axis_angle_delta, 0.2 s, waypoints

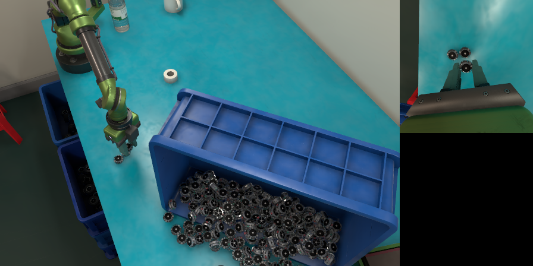R 381 -337 777, 0 0 -100, 24 97 0, 29. Camera 779 -808 1657, -20 55 -81, 94 34 0

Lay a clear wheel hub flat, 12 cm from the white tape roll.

position: -0.2 0.5 0.1; gripper: 0.0
